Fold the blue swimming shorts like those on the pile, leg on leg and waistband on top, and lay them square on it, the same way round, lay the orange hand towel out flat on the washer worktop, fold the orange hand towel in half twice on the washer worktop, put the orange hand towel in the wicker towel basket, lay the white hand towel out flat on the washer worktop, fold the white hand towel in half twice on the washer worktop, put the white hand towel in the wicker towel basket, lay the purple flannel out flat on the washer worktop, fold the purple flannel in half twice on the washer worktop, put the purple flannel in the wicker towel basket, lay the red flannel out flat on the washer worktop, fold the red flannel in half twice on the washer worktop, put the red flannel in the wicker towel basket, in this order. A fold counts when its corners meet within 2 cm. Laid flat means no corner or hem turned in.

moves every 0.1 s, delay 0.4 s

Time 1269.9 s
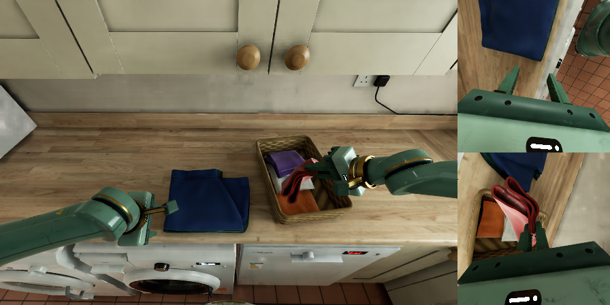C546 R552601336454567558448426543010e630536263 L445624306499593537502537407057e378576261 E500546

R499507519503500499500
R498508518503500499500
R498507515
R498506512502500499500
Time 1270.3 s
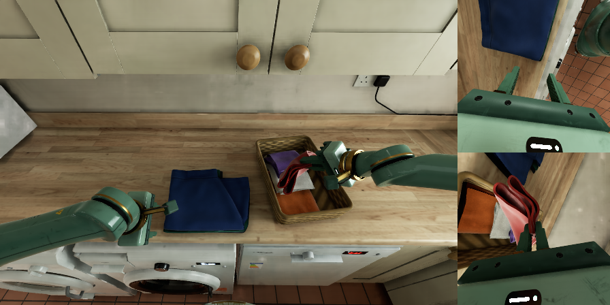C546 R552604345455564562443426535010e626538270 L445624306499593537502537407057e378576261 E500546

R498505509502500500500
R499504506
R499502503501499500500
hold
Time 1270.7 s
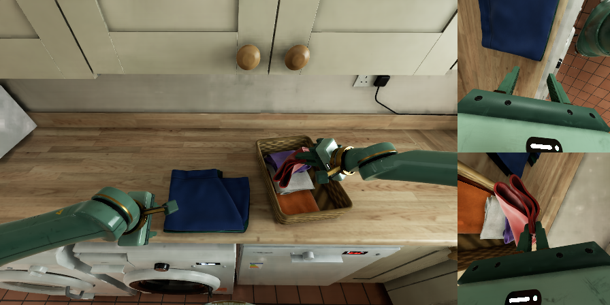C546 R551607352456563564442426534010e623540275 L445624306499593537502537407057e378576261 E500546

hold
hold
R500499500501500500500
hold
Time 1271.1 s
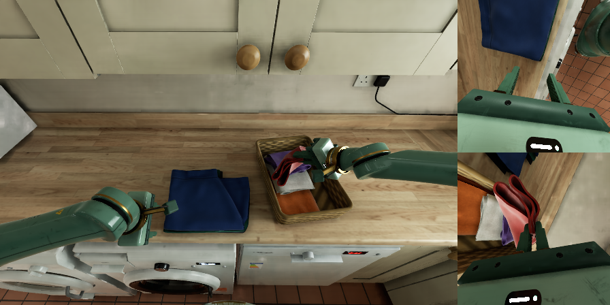C546 R550608354455562565442425532010e622542276 L445624306499593537502537407057e378576261 E500546

hold
hold
hold
hold
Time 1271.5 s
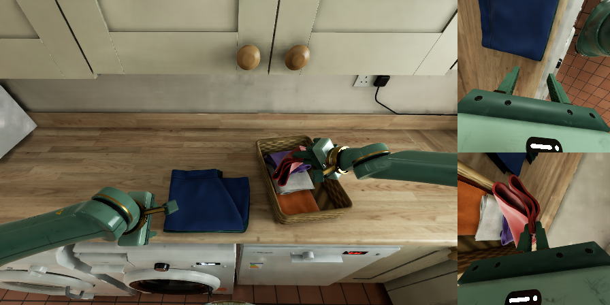C546 R550608354456562565443425532010e622542276 L445624306499593537502537407057e378576261 E500546

R499501497
R498504494501499499500
R498506492502499500500
R498508492
R498510492502499500500
R498510494
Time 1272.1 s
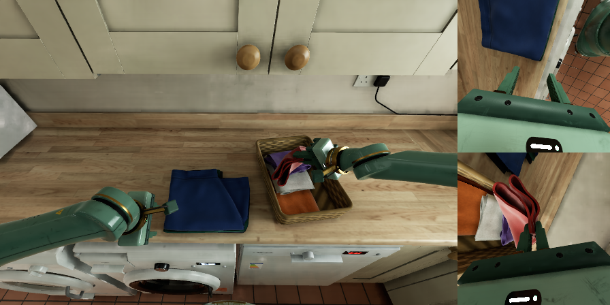C546 R550609354456562565443425532010e622543276 L445624306499593537502537407057e378576261 E500546

R498511495502499500500
R499512495502498500500
R501511496502498501500
R502509496502498501500
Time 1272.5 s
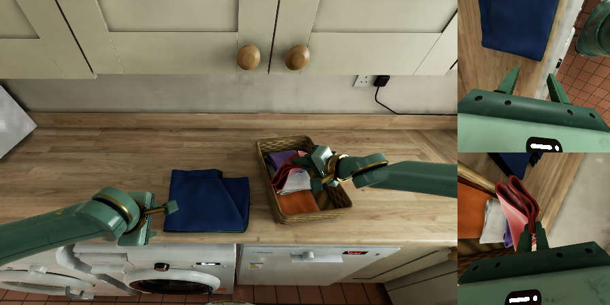C546 R549613350455560566442424530010e623547274 L445624306499593537502537407057e378576261 E500546

R503509496503497501500
R505509495503497500500
R507509494503497501500
R508507495503497501500
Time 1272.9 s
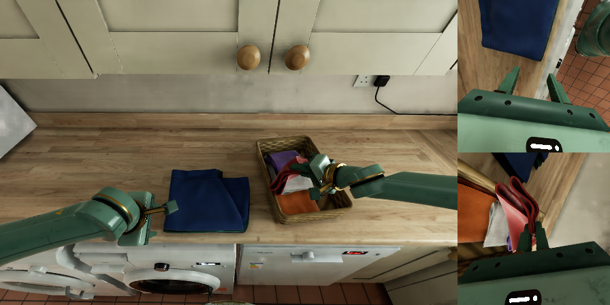C546 R549617349453558566442423527010e623552272 L445624306499593537502537407057e378576261 E500546

R509506496503498501500
R508505496503498500500
R506504496
R505502498501499500500
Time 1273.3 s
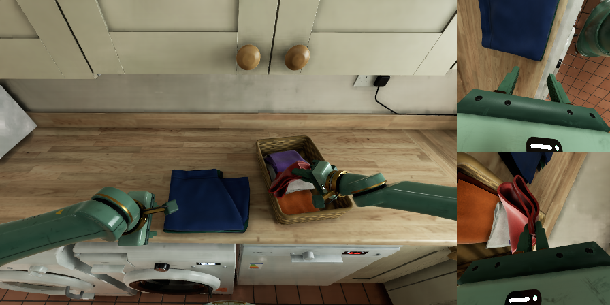C546 R552621347450555567442421522010e625556268 L445624306499593537502537407057e378576261 E500546

R503501499
hold
hold
hold
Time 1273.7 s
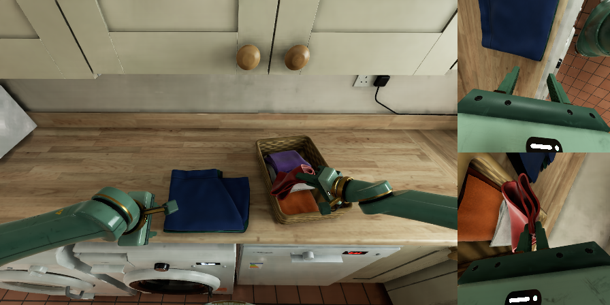C546 R555623346448553567442421519009e626557265 L445624306499593537502537407057e378576261 E500546

hold
hold
R499498500
hold
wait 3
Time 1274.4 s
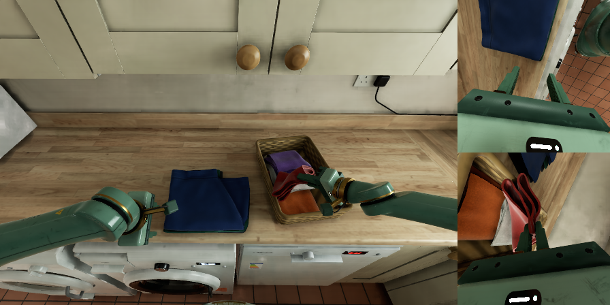C546 R555624346448553567442421519009e626558264 L445624306499593537502537407057e378576261 E500546

hold
R502502499501499500500
R503504498502499500500
R505505497503499501500
R505506496503499501500
R506506496503499500500
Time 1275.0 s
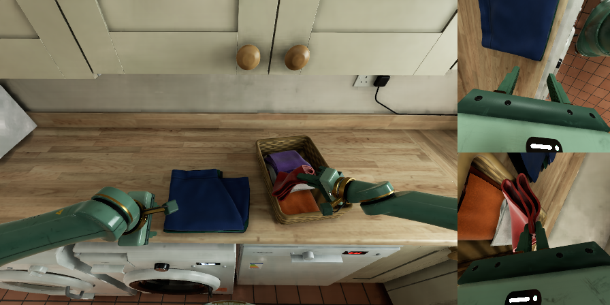C546 R555624345448553567442421518009e626558264 L445624306499593537502537407057e378576261 E500546

R506507496503499500500
R507507496503499500500
R507507496503500499500
R507508496502500498500
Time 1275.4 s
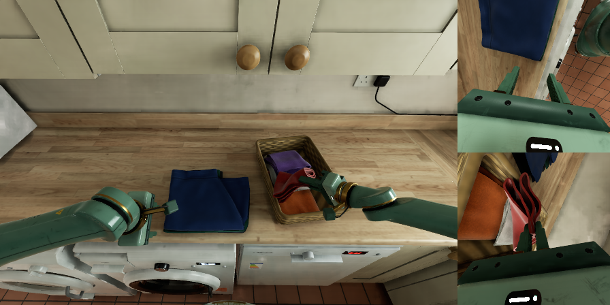C546 R558627344447550568442420515009e626562260 L445624306499593537502537407057e378576261 E500546

R505508497502499497500
R505506497
R505505497501500498500
R504504498501500498500
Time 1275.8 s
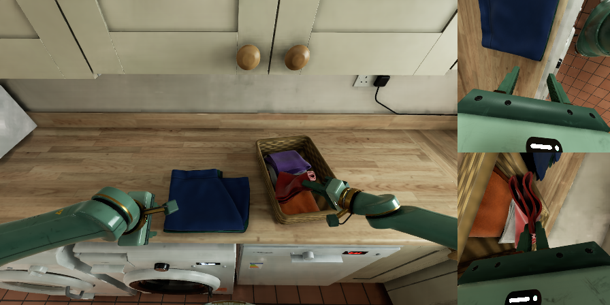C546 R561630343447549569441420512009e626566255 L445624306499593537502537407057e378576261 E500546

R502503499
R501502499500499499500
hold
R500499500
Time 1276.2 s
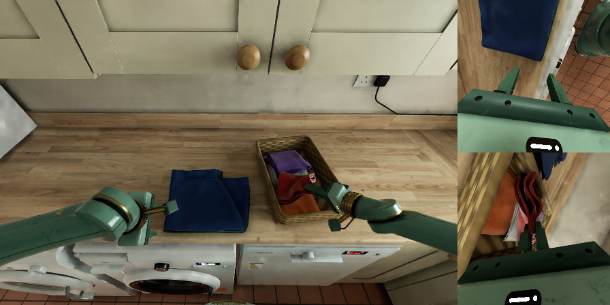C546 R563632342448550570439422510009e626568254 L445624306499593537502537407057e378576261 E500546

hold
hold
hold
R501502499501500499500
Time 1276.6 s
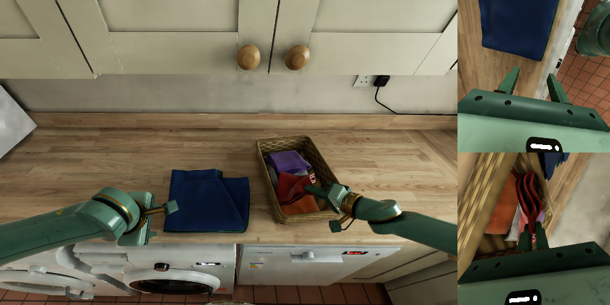C546 R563633342448550569438422510009e626568254 L445624306499593537502537407057e378576261 E500546

R503504497502500498500
R504506496502501497500
R505507496502501496500
R505507496502501495500
R504507496502500495500
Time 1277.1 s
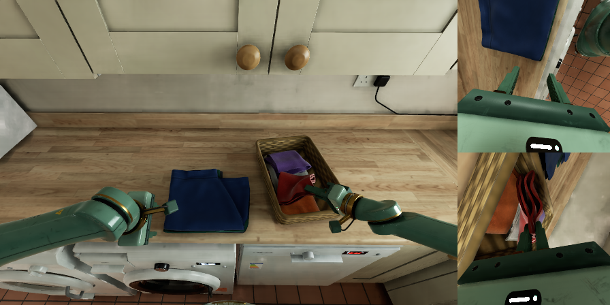C546 R564634341449550570437423509009e626569253 L445624306499593537502537407057e378576261 E500546

R503506497502500495500
R503506497502501495500
R503505497501501494500
R503505497500500492500
